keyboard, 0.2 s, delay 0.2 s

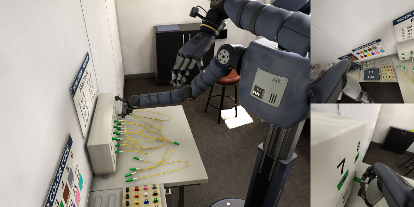R -255 853 1225, -43 90 -4, -9 0 100, 0, tips 16 38 105, 19 53 107, 7 45 63, -10 41 56, -22 41 51. L 92 315 659, 0 100 0, 84 0 54, 96, tips 15 12 123, 21 -106 124, 4 -106 125, -13 -107 122, -28 -104 102. Base. Camera 1787, -2 53 85, 100 5 0

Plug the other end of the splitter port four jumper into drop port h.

R> d6 f1 w3 B 0 0 0.1
